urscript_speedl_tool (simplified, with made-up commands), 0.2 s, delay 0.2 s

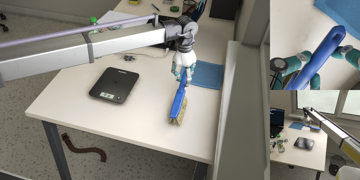R 214 730 900, 9 100 -3, 95 -9 -30, 40, tips 0 -14 149, 29 18 146, -30 18 147. Camera 1544, 0 66 75, 100 -1 0

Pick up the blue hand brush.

speedl(in_tool([0.000, -0.001, 0.003, 0.00, -0.02, 0.00]), a=5)
rq_move(212)
set_thumb([0.000, 0.000, 0.000])
set_index([0.000, 0.000, 0.000])
set_middle([0.000, 0.000, 0.000])
